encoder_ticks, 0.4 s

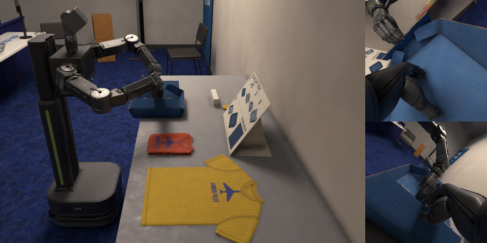R joints 78 50 -75 94 120 -64 -55, 505 -121 101, 1 20 -98, -1 98 20, 11, tips 12 29 104, 18 53 106, 3 53 105, -11 53 103, -23 48 92. L joints 99 38 -116 100 115 -33 -33, 494 55 13, 1 -3 -100, -18 98 -3, 81, tips 13 8 103, 18 -89 104, 3 -90 105, -10 -90 102, -23 -88 86. Torso joints 605. Base. Camera 628 -1746 808, 2 89 -46, 100 -2 1
2935,2615,1194,3118,3417,1317,1425,11,12,29,104,18,53,106,3,53,105,-11,53,103,-23,48,92,3171,2479,728,3191,3352,1669,1668,81,13,8,103,18,-89,104,3,-90,105,-10,-90,102,-23,-88,86,605,0,0,2048

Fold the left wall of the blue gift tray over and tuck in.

2975,2579,1150,3114,3342,1281,1492,10,12,28,104,18,52,106,3,51,105,-10,51,102,-23,48,92,3163,2466,719,3176,3349,1663,1670,70,14,6,103,18,-89,104,3,-83,107,-10,-90,102,-23,-88,86,604,0,0,2048
